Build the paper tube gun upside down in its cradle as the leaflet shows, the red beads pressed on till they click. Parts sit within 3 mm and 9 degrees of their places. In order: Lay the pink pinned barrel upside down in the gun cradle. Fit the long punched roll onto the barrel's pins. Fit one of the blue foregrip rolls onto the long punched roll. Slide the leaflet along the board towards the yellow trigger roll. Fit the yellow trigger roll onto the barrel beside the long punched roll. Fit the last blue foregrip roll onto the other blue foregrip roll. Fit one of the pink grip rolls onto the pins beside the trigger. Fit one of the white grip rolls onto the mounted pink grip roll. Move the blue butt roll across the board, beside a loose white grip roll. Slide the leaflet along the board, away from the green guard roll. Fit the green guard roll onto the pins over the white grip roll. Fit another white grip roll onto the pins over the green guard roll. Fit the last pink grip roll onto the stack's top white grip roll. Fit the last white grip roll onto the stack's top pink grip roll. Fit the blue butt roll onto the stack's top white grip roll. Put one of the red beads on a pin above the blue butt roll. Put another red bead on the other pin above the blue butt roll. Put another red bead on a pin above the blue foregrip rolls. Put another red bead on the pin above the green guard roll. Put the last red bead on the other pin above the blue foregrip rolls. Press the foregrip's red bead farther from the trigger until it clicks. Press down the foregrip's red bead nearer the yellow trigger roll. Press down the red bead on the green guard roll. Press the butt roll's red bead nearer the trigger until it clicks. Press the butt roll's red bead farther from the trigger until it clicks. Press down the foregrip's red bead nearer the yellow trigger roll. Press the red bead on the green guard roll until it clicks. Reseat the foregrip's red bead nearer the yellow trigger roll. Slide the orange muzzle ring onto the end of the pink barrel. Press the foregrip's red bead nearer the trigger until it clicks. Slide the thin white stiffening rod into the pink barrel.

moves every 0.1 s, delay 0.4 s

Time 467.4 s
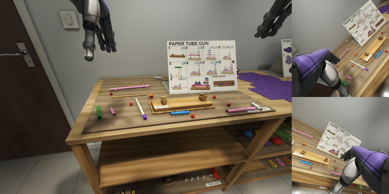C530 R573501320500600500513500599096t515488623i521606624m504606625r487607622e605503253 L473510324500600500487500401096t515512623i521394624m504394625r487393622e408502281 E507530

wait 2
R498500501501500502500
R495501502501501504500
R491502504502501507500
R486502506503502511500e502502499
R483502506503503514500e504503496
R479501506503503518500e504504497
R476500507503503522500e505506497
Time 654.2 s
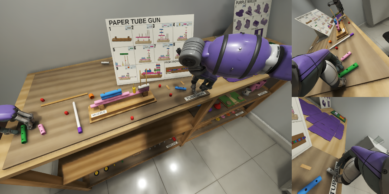C549 R560594345500600500598500522027t515526624i524568625m507568625r490540566e596535297 L382600297500600500420500440027t515474624i524432625m506432626r490460566e378545215 E485549

Lt500497500i500504500m500504500
Lt500496500i500504500m500504500
L501499500t500496500i500504500m500504500
L505488502500498500500t500501500i500504500m500499500
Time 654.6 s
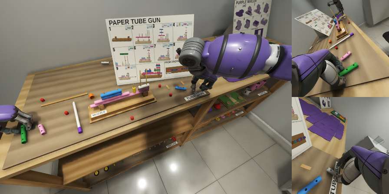C549 R560594345500600500598500522027t515526624i524568625m507568625r490540566e596535297 L382600297500600500420500440018t515470624i524437625m506438625r490460566e379545215 E485549

L510475504500496500500t500498500i500501500m500501500
L521465508500492500500t501492498i499501499m500503499r500500499
L532462511500489500500t501486496i499503498m500506497r500500497
L540462514500486500500t501486496i499505498
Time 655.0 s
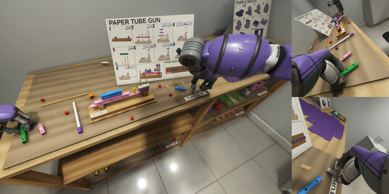C549 R560594345500600500598500522027t515526624i524568625m507568625r490540566e596535297 L383600297500600500420500439012t515468625i524441625m506442625r490460566e379545215 E485549

L544460516500484500500i499507498m499507497r500500497
L546460516500484499500r500500497
L546459516500484499500r500500497e501495519
L545460516500483499500i499506498r500500497e502495525
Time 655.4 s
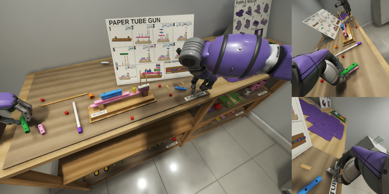C549 R560594345500600500598500522027t515526624i524568625m507568625r490540566e596535297 L393586301500600500428500430009t515466624i523441625m507443625r490460564e378541213 E485549

L545461517500483499500
L547462517500483499500r500499497
L548463517501483500500
L552470518500481500500
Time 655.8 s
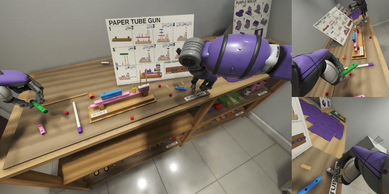C549 R560594345500600500598500522027t515526624i524568625m507568625r490540566e596535298 L411570307500600500446500416009t515466624i523442625m506443625r490460560e378540218 E485549

L555480519500480500500m500506498r500499499
L559491521500479500500
R500500500 L559500521500479499500e538492557
L560506521500479499500e543493554
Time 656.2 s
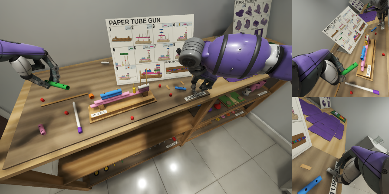C549 R560594345500600500598500522027t515526624i524568625m507568625r490540566e596535297 L430554314500600501468500405009t515466624i523442625m506443625r490459557e381538235 E485549

L558508521501479500500e550494551
L557509520501480500500e553489546
L554509518500481500500e548477536
L545508515500483500500e542471526
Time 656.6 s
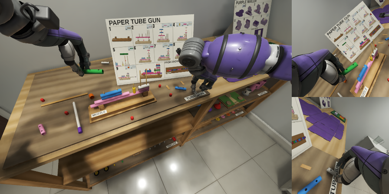C549 R560594345500600500598500522027t515526624i524568625m507568625r490540566e596535297 L454551323500600500497500400009t515466624i523442625m506443625r490458556e393535259 E485549

L537505513501486500500e538472519
L530504511501489500500e531478513
L524503508500492499500e526481509
L513502505500496499500e514488504
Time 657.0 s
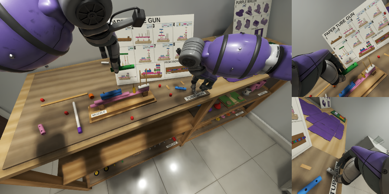C549 R560594345500600500598500522027t515526624i524568625m507568625r490540566e596535297 L477555331500600500525500403009t515466624i523442625m506443626r490458556e413529277 E485549

Le504496501
hold
L500500500500500500500
hold
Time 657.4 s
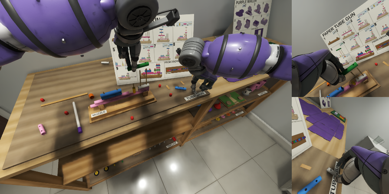C549 R560594345500600500598500522027t515526624i524568625m507568625r490540566e596535297 L488556335500600500539500408009t515466624i523442625m506443626r490458556e427519284 E485549

hold
L499500499
R500502500 L499501499500503501500
R500505500 L499502499501505502500
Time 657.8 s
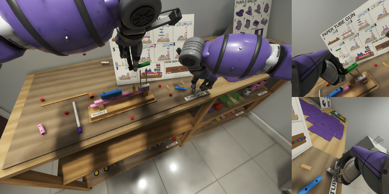C549 R560593345500600500598500522027t515526624i524568625m507568625r490540566e596535297 L489556335500600500539500408009t515466624i523442625m506443626r490458556e429518284 E485549

R500506500500501501500 L499503500501504502500
R500506500 L499503500500502501500
R500505500e500498500 L500504500
R500505500 L500504500
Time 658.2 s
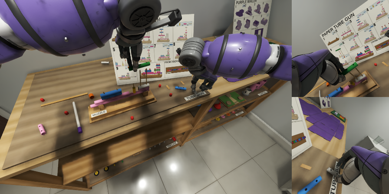C549 R560594345500600500598500522027t515526624i524568625m507568625r490540566e596535297 L489556335499600500537501407009t515466624i523442625m506443626r490458556e428518284 E485549

R500505500 L500504500
R500506500 L500504500
R500506500 L500503500
R500505500 L500503500
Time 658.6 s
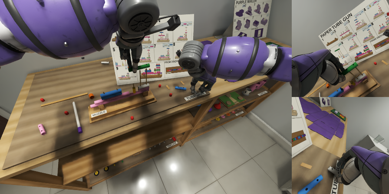C549 R560596345499600500598501521027t515526624i524568625m507568625r490540566e596535297 L488558335498600501534502406009t515466624i523442625m506443626r490458556e428519284 E485549

R500505500 L500504500
R500505500 L500505500t500488496i499505498m499507496r500499499
hold
R500501500
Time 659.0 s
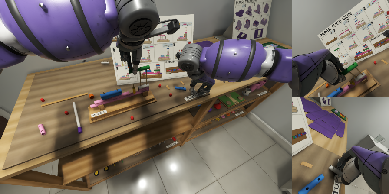C549 R560599345500600500598501521027t515526624i524568625m507568625r490540566e596536298 L488560335498600501534501406009t515466624i523442625m506443626r490458556e427520284 E485549

hold
hold
L500512500
L500524500
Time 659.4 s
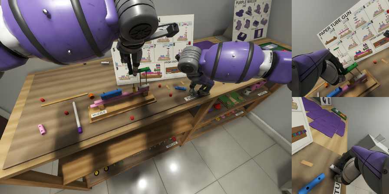C549 R560600345499600500598501521027t515526624i524568625m507568625r490540566e595537298 L488561335498600501534502406009t515466624i523442625m506443625r490457555e427521284 E485549

L500533500t500488496m500506497
L500532500
L501528500e499513500
L500522500e500509500
L500513500e498505499
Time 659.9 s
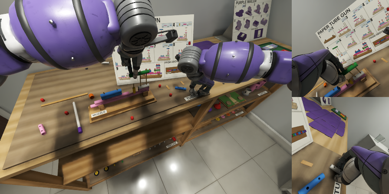C549 R560600345499600500598501521027t515526624i524568625m507568625r490540566e595537298 L488566335498600501534501406009t515466624i523442625m506443625r490457555e427524284 E485549

hold
hold
hold
R500501500t500502500i500497500m500498500 Lt500491497i500504499m500505498
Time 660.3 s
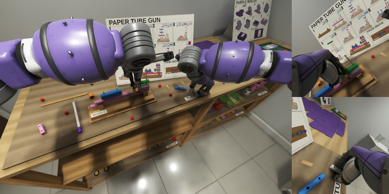C549 R560600345499600500598501521027t515526624i524568625m507568625r490540566e596537298 L488577335498600501534501406009t515466624i523442625m506443625r490457555e427529284 E485549

Rt500505500i500495500m500496500 Lt500497499i500501499m500502499
Ri500495500m500495500 Lt500501500i500499500m500499500
Rt500504500i500494500m500495500 Lt500501500i500498500m500499500
Rt500504500i500494500m500495500 Lt500501500i500498500m500498500
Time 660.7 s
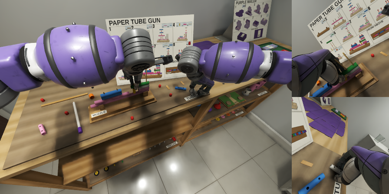C549 R560600345499600500598501521027t515526624i524568625m507568625r490540566e595537298 L488579335498600501534502406009t515466624i523442625m506443625r490457555e427530284 E485549

Rt500504500i500494500m500495500 Lt500502500i500498500m500498500
Rt500504500i500493499m500495500 Lt500505500i500495500m500493500r500501502
R499499500500499500500t499500500i499496499m499500500 L500498500t500506500i500494500m500492500r500501505
R494488500500495500500t500506498m500499499r500500499 L499486499500501500500i500495500r500501505
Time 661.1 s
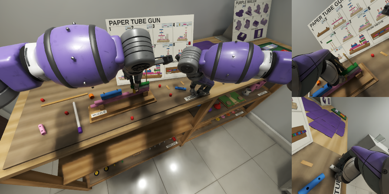C549 R560601345500600500598500521017t515531624i524563626m507563625r490540566e595537298 L488579335498600501534501406012t514468624i523441625m506442625r490457555e427530284 E485549

R488475499500491500500t501511497i499496499m500497498r500500497 L494475497500502499500t501502500r500501505
R479469498500483500500t502514495i499495498m500494497 L478473491500508499500r500501505
R470469497500476500500t502512496r500500497 L460480485500514500500r500501505e451489475
R463469497500472500500t502512496i498493497m499493497r500500497 L447490480500518500500i500499500r500501503e437496462
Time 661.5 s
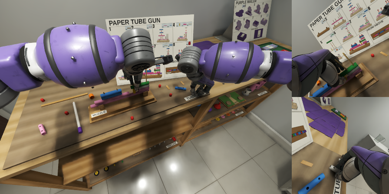C549 R560600345500600500598500521011t515532625i524557626m506559626r490540566e595537298 L488578335498600501534501406023t514473624i523436625m506435625r490458558e427530284 E485549

R461470496500470500500r500500497e494485506 L441497477499521500500e435503451
R462472496500469500500r500500497e493485505 L440502476499522499500e439507443
R462471497500469500500e493485505 L440503476499522499500e445505436
R462471497500469500500i499493498m500494498r500501497e493487505 L441508476499521499500e454506433
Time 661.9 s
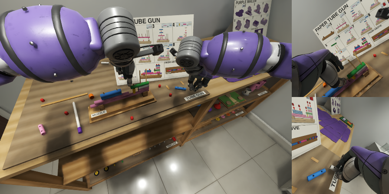C549 R552590344500600500591500542009t515535624i524558626m507559625r490540563e595533298 L480569332498600501524502403027t515475624i523433625m506432625r490459565e416526279 E485549

R462472496500470500500e492487505 L442512477499520500500
R462472496500470500500e491487505 L443518478500520500500
R462471497500470500500r500501498e490487505 L443522478500520500500
R462472497500470500500e492487505 L445526479500520500500
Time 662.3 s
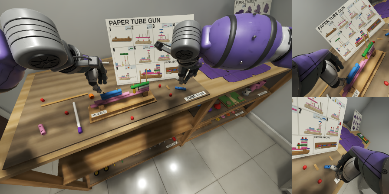C549 R536577343500600500564500577008t515535624i523558625m506558625r490540559e592527301 L456569322499600501494501400028t515475624i523432625m506432625r490460566e391527256 E485549

R462472497500470501500 L447528479499519500500
R464475497500471501500 L450529480499518500500
R466476497500472501500 L452526481500518500500
R471484498500475500500 L458523484500516501500
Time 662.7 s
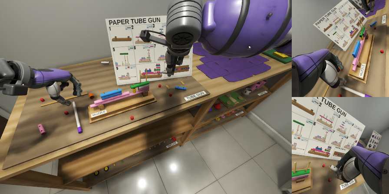C549 R521565341501600500526499597008t515535624i524558626m506558625r490541557e589521303 L433575313500600501465501406028t515475624i523432625m506432625r490460566e379530230 E485549

R477492498500479500500 L465519486500513501500
R486505499500485500500 L472515489500511500500
R493514500500491501500 L479511491499508500500
R498512500500495501500 L488506496500505501500
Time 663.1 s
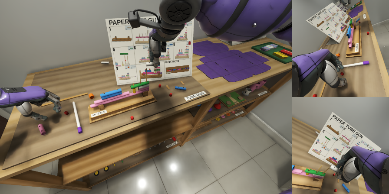C549 R506554340500600501484499599008t515535624i524558626m506558625r490542556e584517305 L412586304501600500443501418028t515475624i523432625m506432625r490460566e377532215 E485549

L497503499500502501500
hold
hold
R500501500500501500500 L500500500
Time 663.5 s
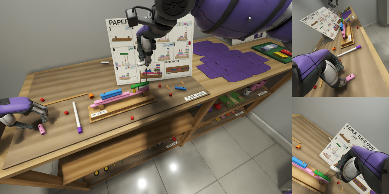C549 R499555339500600501462499593008t515535624i524558626m506558625r490542556e583519306 L399593299501600500431501428028t515475624i523432625m506432625r490460566e377533211 E485549

R499502501500502500500 L500502500
R499503501500503500500e498497501 L500504500
R499504501 L499505500499500500500
R500503500 L500505500
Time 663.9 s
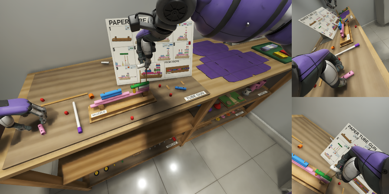C549 R499556339500600501460499592008t515535624i524558626m506558625r490542556e583519306 L399594299500600500429500429028t515475624i523432625m506432625r490460566e377533212 E485549

R500504500 L500506500
R500504500 L500506500
R500504500 L500506500
R500503500 L500505500
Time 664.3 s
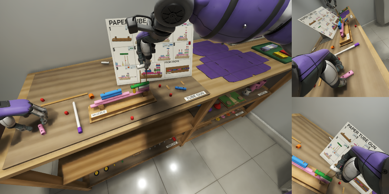C549 R498557339500600501463499593008t515535624i524558626m506558625r490542556e583519306 L398595299500600500429500429028t515475624i523432625m506432625r490460566e377534212 E485549

R500503500 L500505500
R500504500 L500505500
R500505500 L500506500
R500505500 L500505500
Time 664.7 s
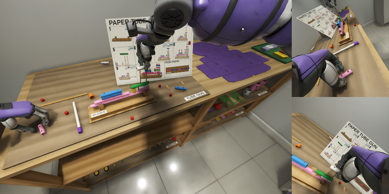C549 R498559339500600501463499593008t515535624i524558626m506558625r490542556e583520306 L398597299500600499429500429028t515475624i523432625m506432625r490460566e377535212 E485549

hold
R500501500 L500501500
Rt500511497r500501500
hold
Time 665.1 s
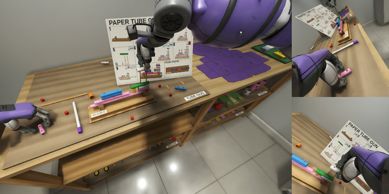C549 R498560339500600501463499593008t515535624i524558626m506558625r490542556e583520306 L398600299500600499429500429028t515475624i523432625m506432625r490460566e377535213 E485549

R500501500
R500510500
R500519500
R500525500
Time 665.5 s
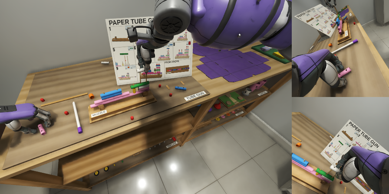C549 R498561339500600501463499593008t515534624i524557626m506558625r490542556e583521306 L398600299500600499429500429028t515475624i523432625m506432625r490460566e377535213 E485549

R500526500t502513496i499494498
R501524500
R501517500
R500509500e499501500
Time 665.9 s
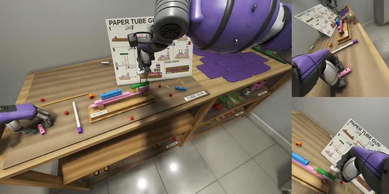C549 R498565339500600501463499593009t514534624i524557625m506558625r490543556e583523306 L398600299500600499429500429028t515475624i523432625m506432625r490460566e377535213 E485549

hold
hold
hold
Rt501509497i499495498m500496498 L500501500t500497500i500501500m500502500
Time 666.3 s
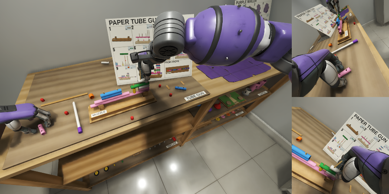C549 R498574339500600501463499593008t515534624i524557626m506558625r490543556e583528306 L398600299500600499429500429028t515475624i523432625m506432625r490460566e377535213 E485549

Rt500503499i500498499m500498499 Lt500495500i500503500m500505500
Rt500499500i500501500m500501500
Rt500499500 Lt500495500i500503501m500505500
Rt500499500i500502500m500502500 Lt500495500i500503501m500505500
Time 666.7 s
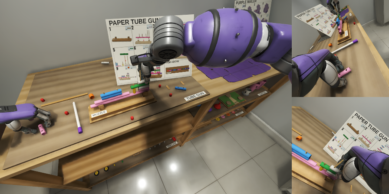C549 R498575339500600501463499593009t515534624i524557626m506558625r490543556e583527306 L398601299500600499429500429027t515475624i523432625m506432625r490460566e377535213 E485549

Rt500498500i500503500m500502500 Lt500495500i500504500m500505500
Rt500495500i500507500m500506500r500499502 Lt500495500i500506500m500505500
R500498500t500494500i500508500m500507500r500499505 L501500500t500495500i500506500m500505500
R500488500r500497506 L506490502500498500500t500500499m500500499
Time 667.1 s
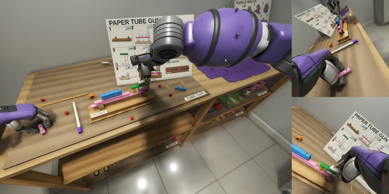C549 R498575339500600501463499593012t514532624i524559626m507559625r490543556e583527306 L398601299500600499429500429019t515471625i523435626m506438625r490460566e377535213 E485549

R500475500r500498506 L513478505500495500500t500494498i500502499m500502499
R502463501500499500500t501500500r500499505 L526471510500491500500t501488496i499503498m500504497r500500497
R506459500500497500500 L538473515500487500500t502485495i499505497m500507497
R521467502500490500500 L549473520500484500500r500500497e500493517
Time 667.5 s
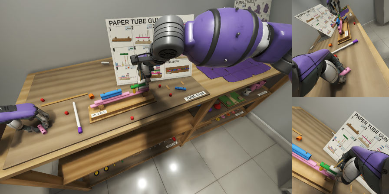C549 R498574339500600501463499593025t514527624i524566626m507566625r490542559e583527306 L399600299500600499430500429011t515468625i524440626m506443626r490460566e377535213 E485549

R537484502500482500500r500500501e539496475 L552474521501482500500t501488496r500500497
R548504503500476500500 L556473522501481500500m499507497
R548519503500475500500 L555475521500481499500r500500497
R545527504499477499500 L553475522500481499500
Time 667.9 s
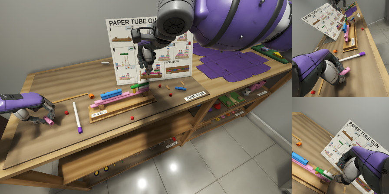C549 R502559340500600501458499591027t515526624i524568626m507567625r490540565e587521304 L413588305500600499443499418009t516465624i524441625m507442625r490460563e377533216 E485549

R541526504499479499500 L552475522500481500500r500499497
R536522502500482500500 L553474521500481500500
R531519502500485500500 L555474521501481500500e532484561
R525515502500487500500 L555474522501480499500r500499499
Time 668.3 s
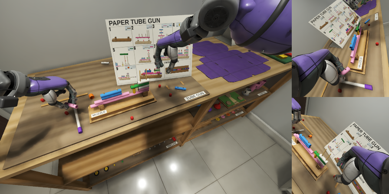C549 R519563341500600501433499574027t515526624i524568626m507567625r490540566e601524293 L433579313500600500463500407009t515465624i524441625m506443625r490460560e378531228 E485549

R518512502500490500500 L553475522500481499500
R511507501 L554474522500481499500
R504502500500498499500 L554474521500481500500r499499499e557478547
L551476519500482501500e559477539
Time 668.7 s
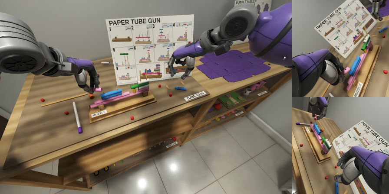C549 R533571342500600500417500556027t515526624i524568626m507567625r490540566e610528283 L455568322499600500489500401009t515465624i524441625m506443625r490459557e388528252 E485549

L548479518501484501500e560480531
L543486517501485500500e554486523
L537493514501487499500
L523506509500491500500
